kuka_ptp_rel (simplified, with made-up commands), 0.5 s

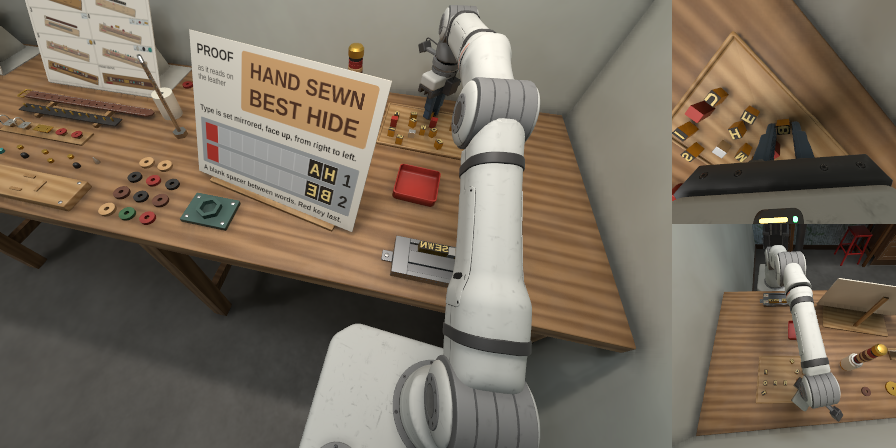R joints -9 57 43 0 80 -42, 778 118 27, 0 0 -100, 78 -62 0, 22. Torso joints 362. Base. Camera -8 170 541, 54 16 -83, 29 -96 0

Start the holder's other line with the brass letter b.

PTP_REL {A1 -0.04, A2 -0.37, A3 -1.19, A4 0.00, A5 1.55, A6 0.04}
GRIP(10.2)
